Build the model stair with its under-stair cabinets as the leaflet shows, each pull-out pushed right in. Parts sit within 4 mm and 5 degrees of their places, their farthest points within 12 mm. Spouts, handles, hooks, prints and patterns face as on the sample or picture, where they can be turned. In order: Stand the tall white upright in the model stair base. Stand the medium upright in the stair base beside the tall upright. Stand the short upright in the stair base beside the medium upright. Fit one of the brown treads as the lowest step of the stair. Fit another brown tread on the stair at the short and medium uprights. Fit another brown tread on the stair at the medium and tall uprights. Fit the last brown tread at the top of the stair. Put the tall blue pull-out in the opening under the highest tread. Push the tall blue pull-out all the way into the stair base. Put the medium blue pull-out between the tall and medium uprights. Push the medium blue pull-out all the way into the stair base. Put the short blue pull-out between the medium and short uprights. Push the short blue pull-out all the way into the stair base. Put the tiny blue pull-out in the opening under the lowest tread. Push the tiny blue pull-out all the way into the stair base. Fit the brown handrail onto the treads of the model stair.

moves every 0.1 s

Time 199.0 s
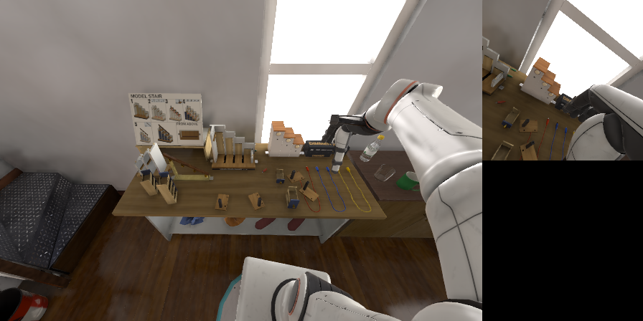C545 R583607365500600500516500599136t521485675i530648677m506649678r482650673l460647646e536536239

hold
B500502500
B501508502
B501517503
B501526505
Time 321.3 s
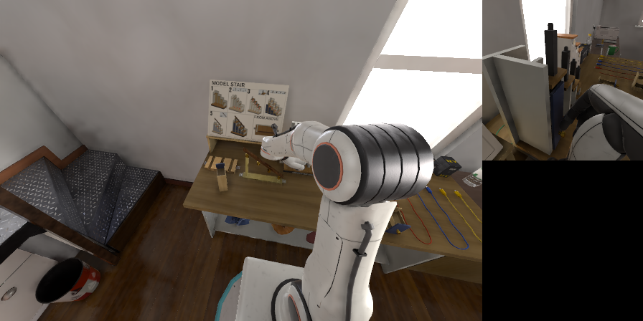C545 R564657407502585553600500496034t521527677i522603677m509562605r486557594l470555584e539541289

R502498505i501506501
R500498507i501507501
R499499508i501508501
R499499508i502508501
Ri502508501
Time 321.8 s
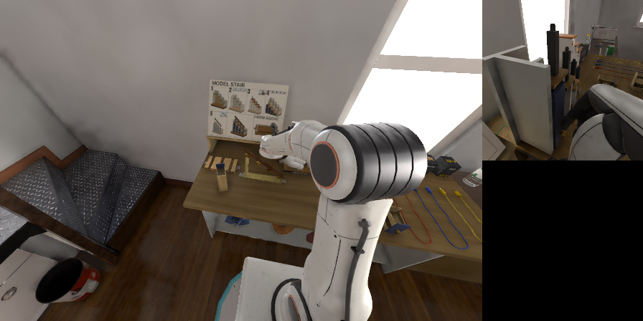C545 R563657408503585553600499495035t521527677i521605677m509562605r486557594l470555584e539542291

hold
Ri503507502
R501499505
R499499502
R498500500i504507501
R497500500
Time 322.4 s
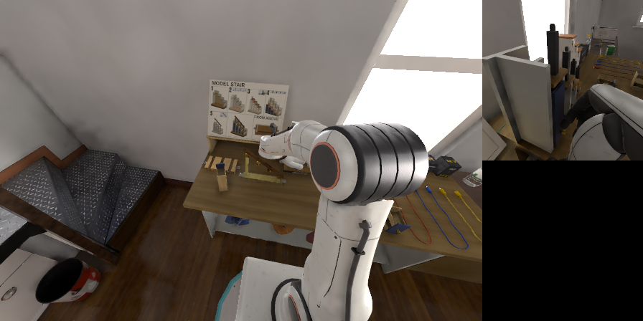C545 R562657407503585553600499495037t522527677i522608679m509562605r486557594l470555584e539542290

R497500501
R497499502i502503501
R497499503i502500501
R499499505
R502499506i502497500
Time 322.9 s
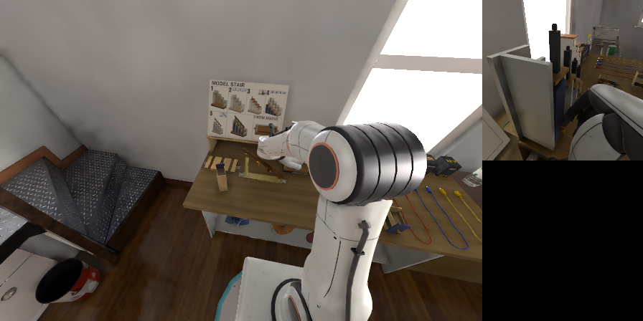C545 R560657408503585553600499496039t522527677i523612679m509562605r486557594l470555584e538542290

R505500504i500496499
R505499504i500497499
R503499504i500498499
Ri501499500
hold
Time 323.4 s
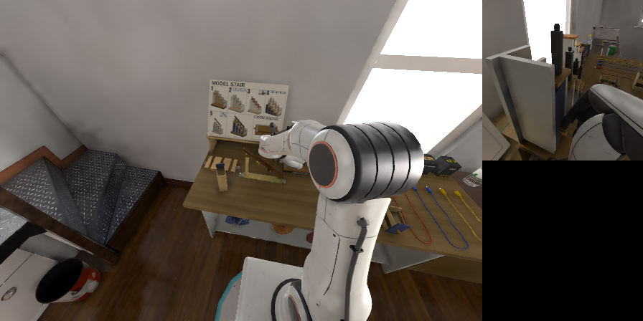C545 R562657409503585553600499496036t522527677i521606678m509562605r486557594l470555584e539542291

hold
R499496493500497500500t500496500i502505500
R496491484499494500500
R492482478498485500500t500496500i500505500
R487473479498477500500i499501500
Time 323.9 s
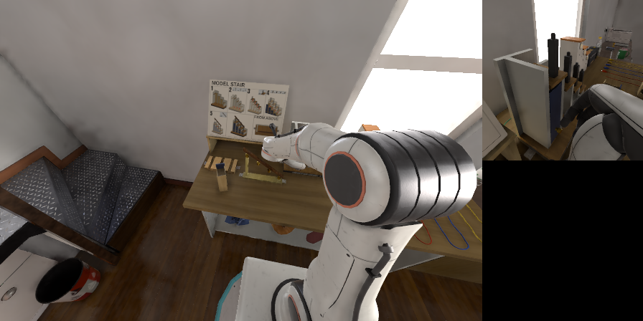C545 R559652402495586551599499512042t521523677i523611678m509562605r486557594l470555584e540539281

R483469484497472500500
R481470490496471499500i499499500
R480474495495472499500
R480479497495475499500
R482482499497478499500
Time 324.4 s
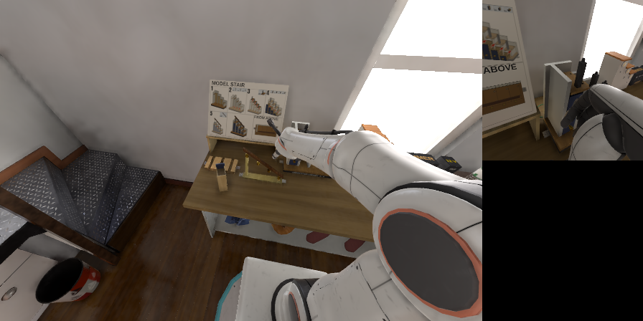C545 R547638398474589537581500558042t522522677i521611678m509562605r486557594l470555584e544535261

R484484500498480499500
R486487500498483499500
R487488500498485500500
R486490500498485500500
R486491500498485499500
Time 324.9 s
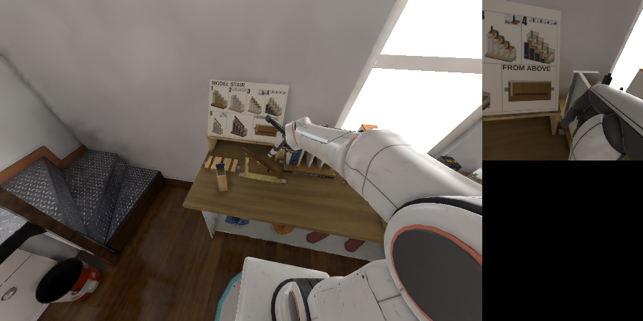C545 R539632397467591525560500580042t522522677i521610678m509562605r486557594l470555584e544534257

R486491501498485499500
R485490501499484499500
R483490500499482499500
R481489500499481499500
R479489500498479499500
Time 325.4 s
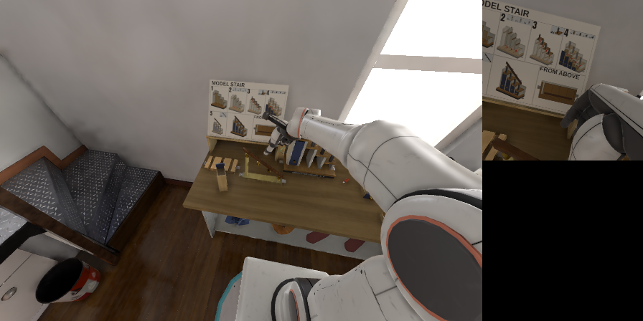C545 R530627397466593511532500595042t522522677i521610678m509562605r486557594l470555584e544534258

R476489500499476499500
R472488501499473499500
R470489501499471499500
R469489500500470499500
R468491499500470499500
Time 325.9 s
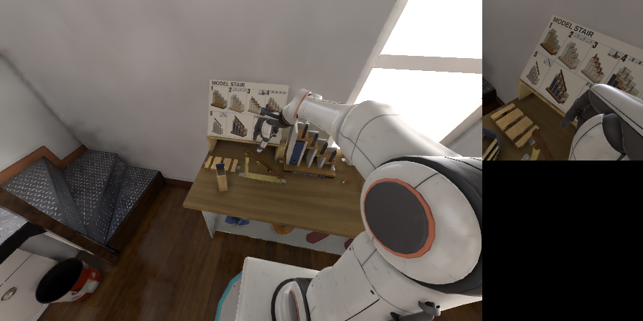C545 R515621396470595493480501598042t522522677i521610678m509562605r486557594l470555584e544535267

R467493498500471500500
R467495498500471500500
R466497497500470500500
R466499496500470501500
R465503495500470501500
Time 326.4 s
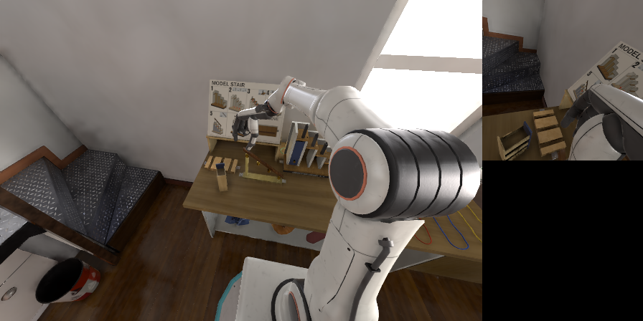C545 R499620395479596481435501576042t522522677i521610678m509562605r486557594l470555584e543539283

R466505495500471501500
R465508494499471501500
R465511493499471501500
R467517492500471501500
R469521491500471501500
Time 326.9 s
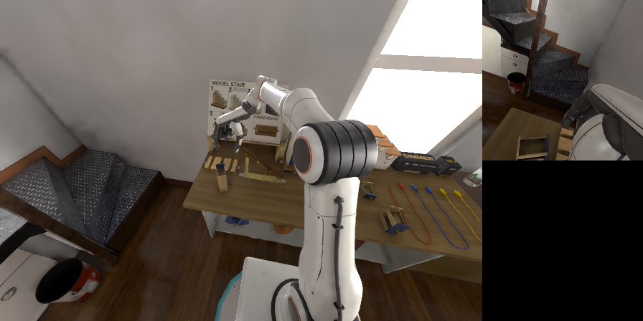C545 R480627391494596474403501525042t522522677i521610678m509562605r486557594l470555584e536548301

R473527490500471501500
R478530490500472501500
R486530492500476501500
R493524496500483500500
R498513498500491500500
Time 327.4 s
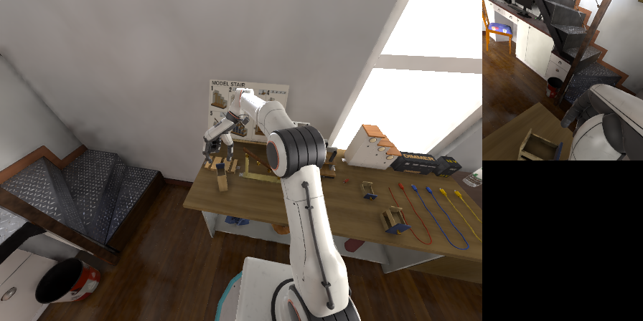C545 R472641387505597475402500482042t522522677i521610678m509562605r486557594l470555584e528561315

R500504498
hold
hold
R501507500500500501500t500504500i500498500
R502516500t500506500i500495500
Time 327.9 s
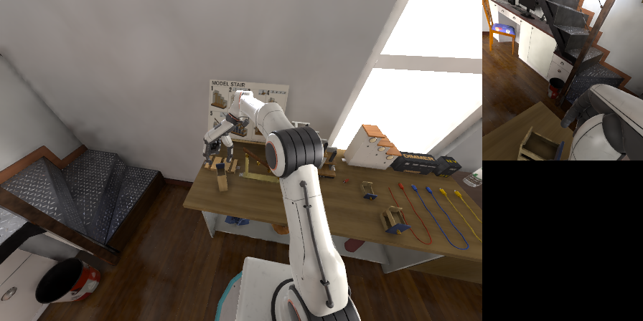C545 R472644387505597475402500481040t522524677i521610678m509562605r486557594l470555584e527562317

R502523500
R501525499t500505500i500495500
R501523499t500504500i500495500
R501517499t500504500
R501508499t500504500i500496500
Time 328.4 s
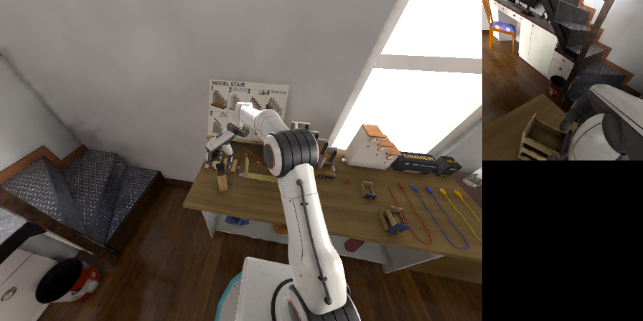C545 R472656387505596474402500481029t522531677i522602678m509562605r486557594l470555584e527565319

R501502499t500504500i500496500
Rt500504500i500496500
Rt500504500i500496500
Rt500504500i500496500
Rt500504500i500495500
Rt500503499i500497499
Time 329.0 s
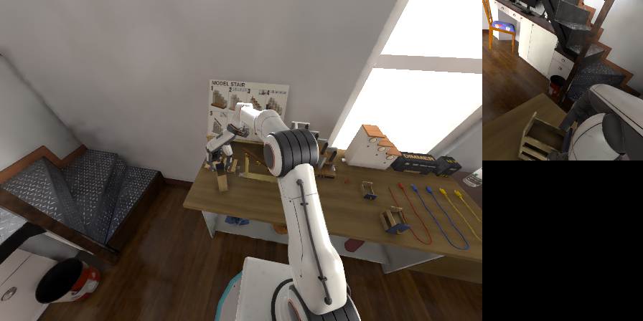C545 R472656388504597474402500481022t522536677i522598678m509562605r486557594l470555584e527565319

Rt501511497i501489497m500500497r500500497l501501498
Rt501520495i502481495m500500495r500500496l501501496
Rt501522494i502479494r500500496
R501497498m500500495r500500496l501501496
R502491496500502500500i503479494m500500496r500500496l501501497
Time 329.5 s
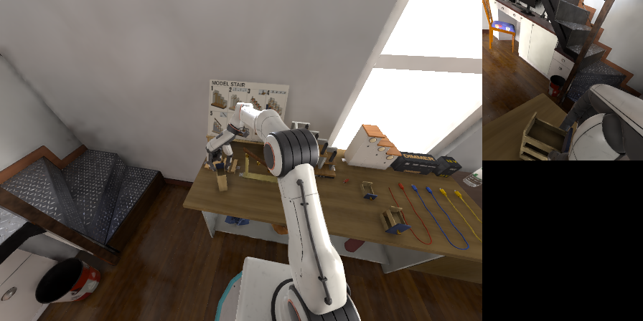C545 R472656387504597474402500481020t521538676i521596677m509562599r486557588l470557579e527565319

R504483492500507500500m500500496r500501496l501501497
R510477484500514500500m500500496r500501496l500501497
R517475476501520500500m500500496r500501496l500500497
R523475472501525500500t502521495m500500496r499501496l500501497
R527478473501527499500m500501496r499501496l500501497
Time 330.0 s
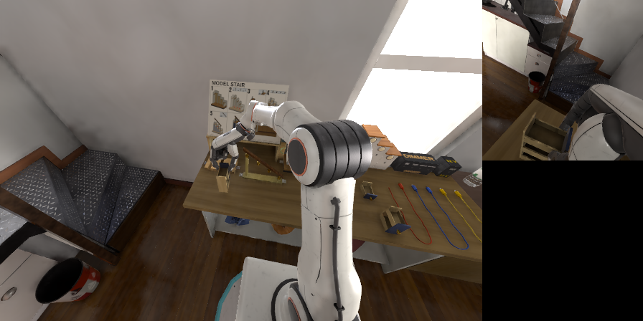C545 R478645379497597475401500510020t521538676i522596677m509562593r486558583l470558575e534548301

R532481476501528498500
R534483478501528498500m500502498r500502498l500501498
R535486480501529498500
R537488481500529497500
R538489484500529497500
